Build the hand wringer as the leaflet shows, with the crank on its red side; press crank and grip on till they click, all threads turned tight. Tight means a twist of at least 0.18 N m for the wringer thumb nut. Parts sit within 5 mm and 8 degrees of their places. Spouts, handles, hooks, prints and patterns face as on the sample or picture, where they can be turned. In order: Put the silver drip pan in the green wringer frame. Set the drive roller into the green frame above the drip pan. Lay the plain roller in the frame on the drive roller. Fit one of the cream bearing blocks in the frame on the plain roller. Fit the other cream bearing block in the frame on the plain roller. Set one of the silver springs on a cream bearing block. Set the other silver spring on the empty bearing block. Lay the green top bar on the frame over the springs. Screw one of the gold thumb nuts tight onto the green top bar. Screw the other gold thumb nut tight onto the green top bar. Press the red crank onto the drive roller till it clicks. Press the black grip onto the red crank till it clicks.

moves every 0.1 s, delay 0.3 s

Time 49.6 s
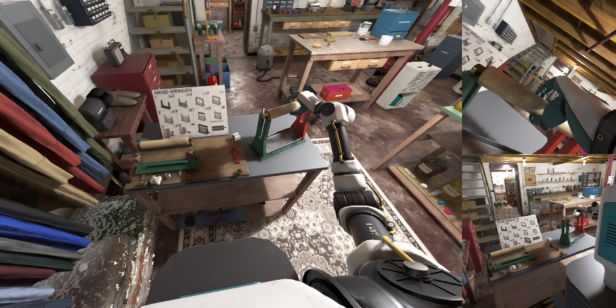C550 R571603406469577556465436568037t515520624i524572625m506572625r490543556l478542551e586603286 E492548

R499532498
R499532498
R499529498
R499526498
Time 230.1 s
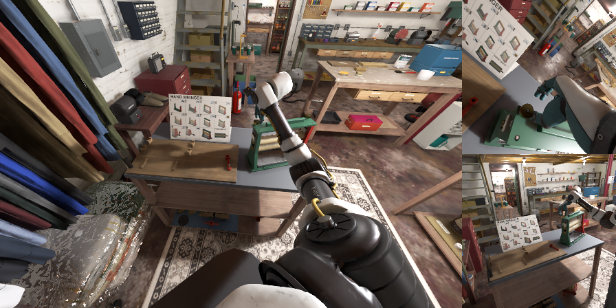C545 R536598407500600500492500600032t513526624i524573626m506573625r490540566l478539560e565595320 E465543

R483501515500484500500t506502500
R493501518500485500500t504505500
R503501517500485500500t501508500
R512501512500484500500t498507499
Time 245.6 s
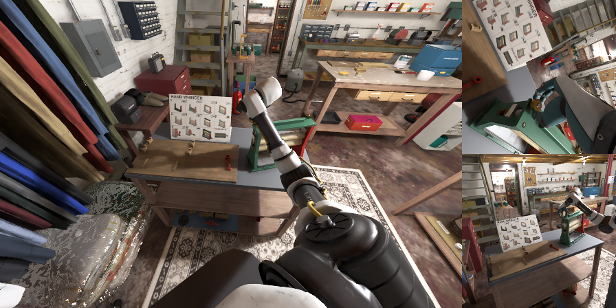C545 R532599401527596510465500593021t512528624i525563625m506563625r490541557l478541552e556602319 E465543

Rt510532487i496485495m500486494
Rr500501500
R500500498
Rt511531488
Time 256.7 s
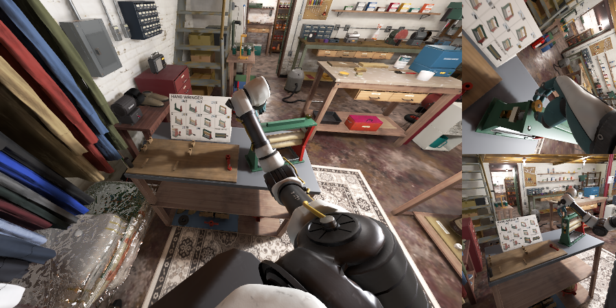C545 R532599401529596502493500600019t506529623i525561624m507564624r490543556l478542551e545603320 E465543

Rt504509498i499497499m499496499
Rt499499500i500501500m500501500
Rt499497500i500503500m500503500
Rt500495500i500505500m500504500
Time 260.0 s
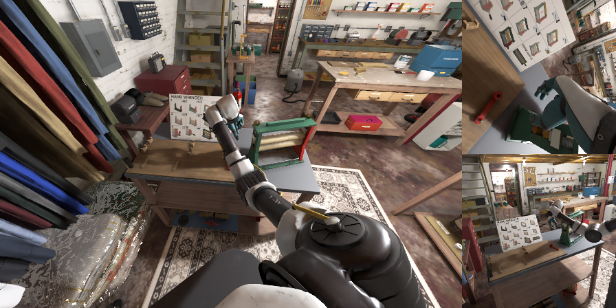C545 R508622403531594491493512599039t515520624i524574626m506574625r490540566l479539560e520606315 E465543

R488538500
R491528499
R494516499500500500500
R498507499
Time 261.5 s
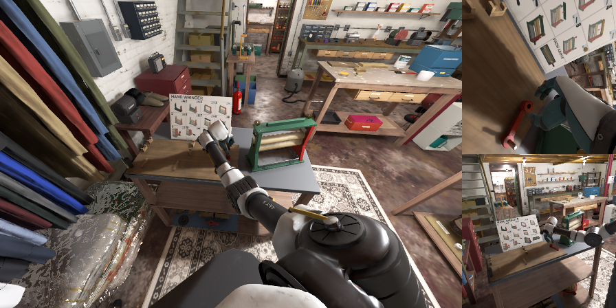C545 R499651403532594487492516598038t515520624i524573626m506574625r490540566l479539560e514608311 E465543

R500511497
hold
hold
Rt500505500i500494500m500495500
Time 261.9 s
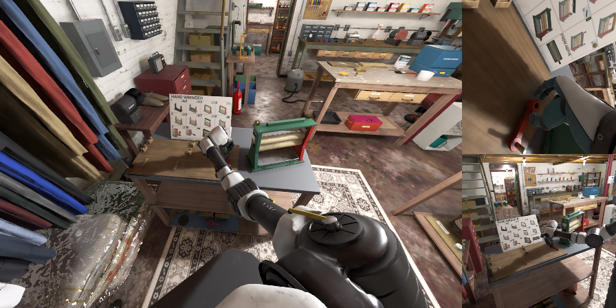C545 R499657402532594487492516598038t515520624i524573626m506573625r490540566l479539560e514610310 E465543

Rt500511500i500488500m500489500
Rt500511500i500489500m500489500
Rt501504500m500495500
Rt501501500m500499500
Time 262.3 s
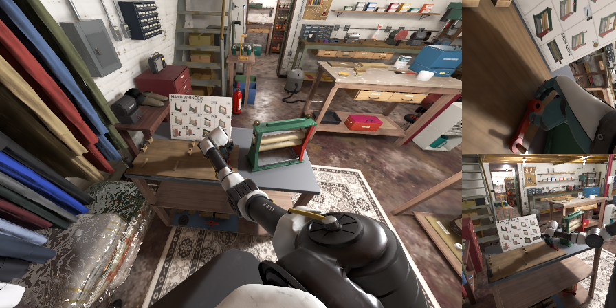C545 R499658402532594488492516598032t515523624i524570626m506571625r490540566l479539560e514610310 E465543

Rt502518495i498489497m500492497r500500499l500501499
Rt504534487i497481493m499484493r500500497l501500497
Rt507545477i496475489m499479489l501500497
Rt506543479i496476490m499481490r500500497l501501497
R500499498t506542480m498480490r500500497l501501497
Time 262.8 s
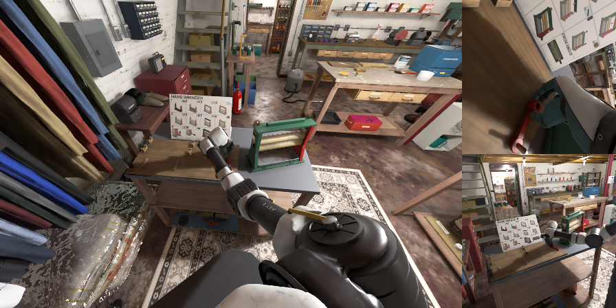C545 R499658402532594487492516598022t514527625i524564626m506563625r490540565l478539559e514610310 E465543

R499494498t506539482i495479491m497482491r500500497
R500484498t506534486i497481493m498484493r500500497l500500498
R500475499t506529489i497484494m499487494r500500497l500500498
R500474499t506525491i497486495m500489495l500500498
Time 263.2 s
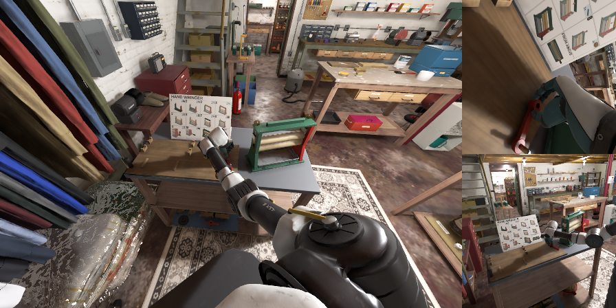C545 R499658402532594487492516598019t513528624i524563626m506563625r490540561l479540555e514610310 E465543

R500479499t505522493i497487496m500490496r500501498l500501498
R500488499t504520494i497488496m500491496
hold
Rt503521494i497487496r499501499l500501499
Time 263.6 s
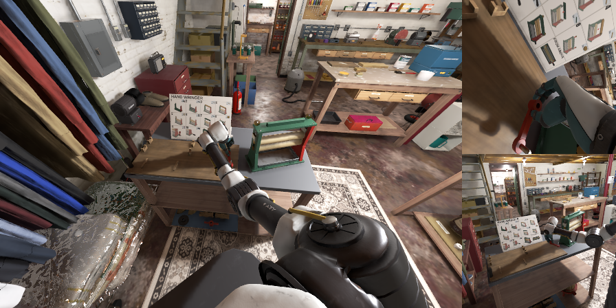C545 R499649402532594488492516598020t514528624i525563626m506563625r490540558l479540553e514610310 E465543

Rt504527491i498485495m500489496
Rt504532488i497482494m500487495r500501499
Rt504532487m500486494r500502499
Rt504531488m499487494
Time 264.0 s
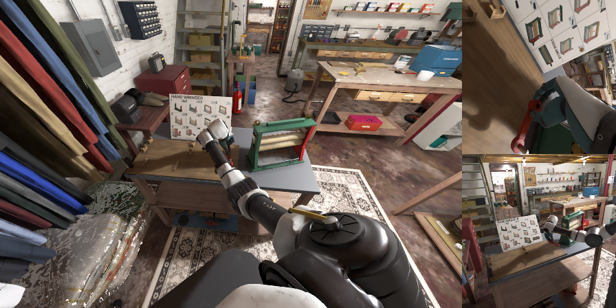C545 R499647402532594487492516598020t514527625i524563626m506562625r490541557l478541551e514609310 E465543

Rt504529489i497484494
Rt504527490m499488495
R496500497500499501500t504524492i498485495m500490496
R489500495500498502500t504523492i498486495
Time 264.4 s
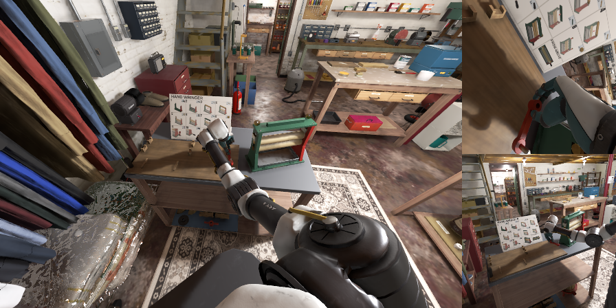C545 R499647402532594487492516598020t514528624i524563626m506562625r490543556l478542551e514609310 E465543

R478500492500495503500t503523493
R466500488500492505500t503522493i497487495m500491496
R457500485501490507500
R452500484501489508500t504522493i497488496
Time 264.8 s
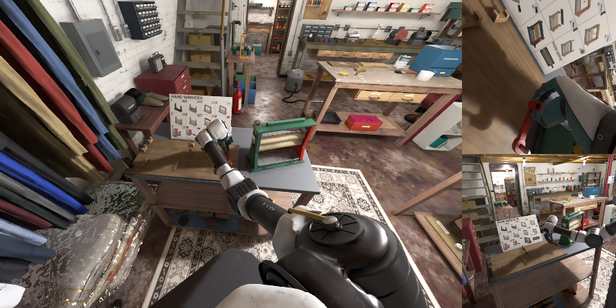C545 R496647401531594488490516598020t514528624i525562626m505562625r490543556l478542551e514610310 E465543

R453501484501489508500t504525492i497486496m500490496
R456500485500489508500t504528490i497484495m500488495
R463501487500491507500i497483494
R473500491500493505500i497484494m500489495
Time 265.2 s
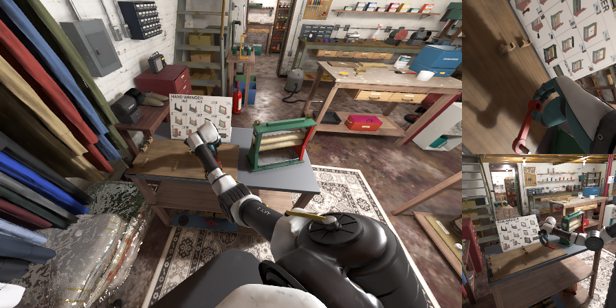C545 R479647396523597493475513596020t514527624i524563626m506562625r490543556l478542551e508611305 E465543

R484500494t504526491i497485494
hold
Rt504524492i497486495m500490496
hold
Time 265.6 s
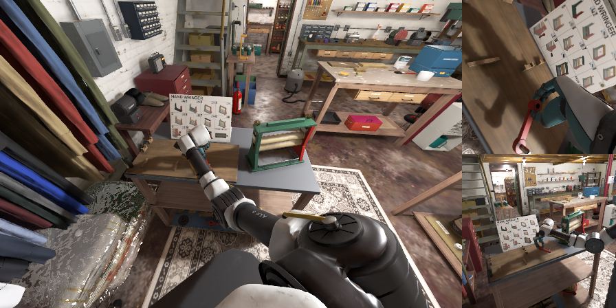C545 R467648392517598495464511593020t514527624i524562626m506562625r490543556l478542551e503611302 E465543

Rt504526491
hold
B499499501
B496496503
B494493506
B491490508
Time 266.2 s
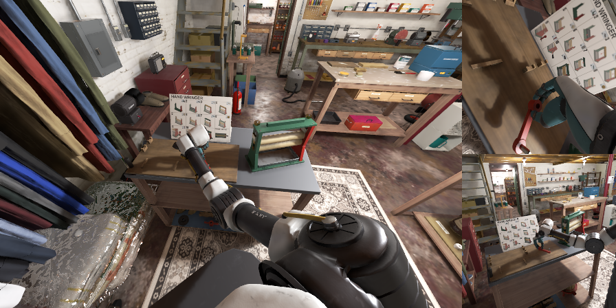C545 R465648391516599495463511592020t514527624i524562626m506562625r490543556l478542551e502611302 E465543

B489487510
B487485512
B484482515
B482480517
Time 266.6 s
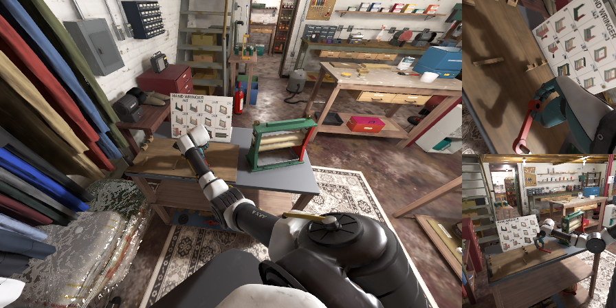C545 R465648391516599495463511592020t514527624i524562626m506562625r490543556l478542551e502611302 E465543

B480477519
B478475520
R500500499 B476473522
B475471523
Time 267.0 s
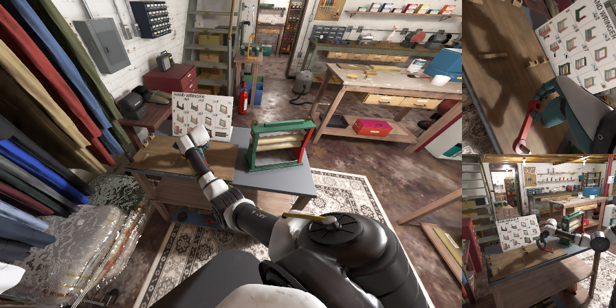C545 R465648391516599495463511592020t514527624i524562626m506562625r490543556l478542551e503611301 E465543

B473468525
B471467527
B470466528
B470464528
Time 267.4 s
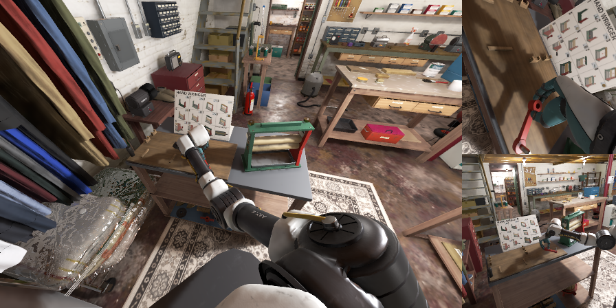C545 R465648391516599495463511592020t514527624i524562626m506562625r490543556l478542551e503611302 E465543

B468463530
B467461531
Rt505525491 B466460532
B466460532
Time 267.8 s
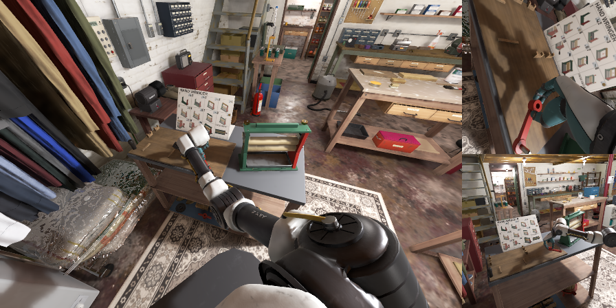C545 R465648392516599495463511592020t514527624i524562626m506562625r490543556l478542551e501611302 E465543

B466460532
B466460532
Rt504528491i497485495m499489495 B466461532
B466460532
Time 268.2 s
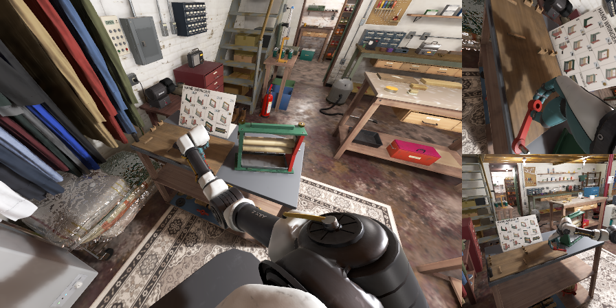C545 R465648391516599495463511592020t514527624i524563626m506562625r490543556l478542551e500611302 E465543

B467461532
B467461531
Rt504525491 B467462530
Rt503524492i498485495m500490496 B468463530
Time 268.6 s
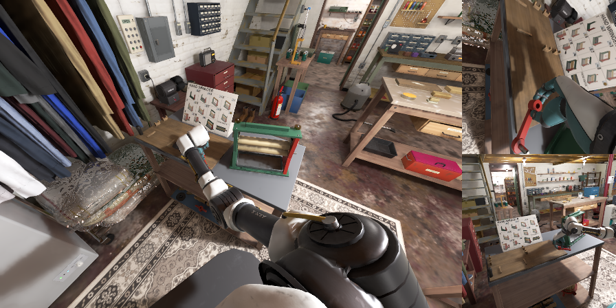C545 R465648391516599495463511592020t515528624i524563626m506562625r490543556l478542551e502611302 E465543

Rt503523492i498486495m500491496 B470465529
B471466527
Rt503522493 B472467526
Rt503524492m500490496 B474468526
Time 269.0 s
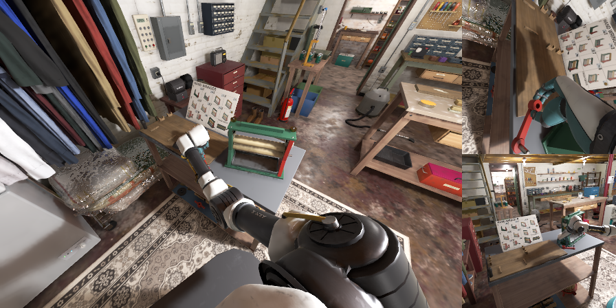C545 R465648391516599495463511592020t514528625i524563626m506562625r490543556l478542551e500611302 E465543

R504497496501499501500t504526491i498485495 B475471523
B476473521
R497502501 B478476520
B481479518
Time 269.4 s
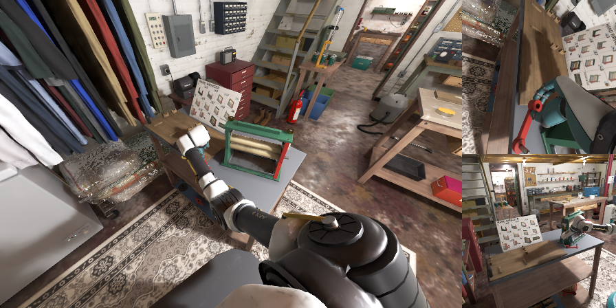C545 R466648390516599495463511592020t514527625i524563626m506562625r490543556l478542551e503612300 E465543

Rt504525492 B484481516
B486483513
Rt504524492i496486495 B487486511
B489489509
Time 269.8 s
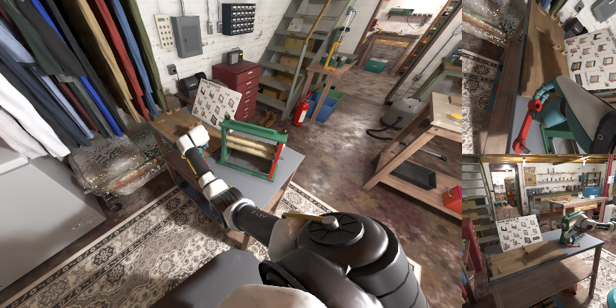C545 R464648391515599495462510592020t514527625i525562626m506562625r490543556l478542551e501611302 E465543

B492491508
B495494505
B497497503
Rt504525492
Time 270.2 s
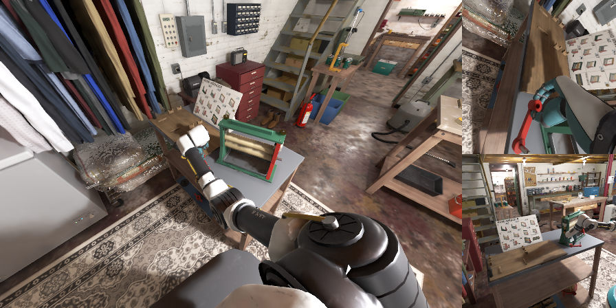C545 R464648391515599495462510592020t514527625i524563626m506562625r490543556l478542551e501611302 E465543

hold
hold
hold
hold
